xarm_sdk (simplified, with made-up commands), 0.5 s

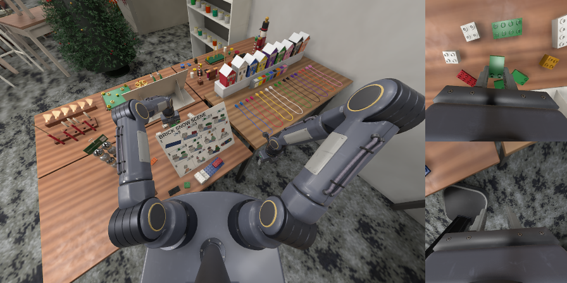R 359 -283 111, 0 0 -100, 32 -95 -1, 42. L 643 264 62, 1 0 -100, 36 -93 0, 30. Base. Head 0 58. Camera 43 0 835, 53 0 -85, 0 -100 0
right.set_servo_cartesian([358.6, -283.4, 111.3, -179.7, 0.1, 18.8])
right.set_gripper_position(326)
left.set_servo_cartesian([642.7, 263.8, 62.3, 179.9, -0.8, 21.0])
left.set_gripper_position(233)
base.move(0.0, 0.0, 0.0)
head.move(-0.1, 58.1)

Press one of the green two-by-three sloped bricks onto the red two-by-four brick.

left.set_servo_cartesian([624.8, 223.1, 167.0, 180.1, -2.1, 9.3])
left.set_gripper_position(0)
base.move(0.0, 0.1, 0.0)
head.move(0.0, 57.9)
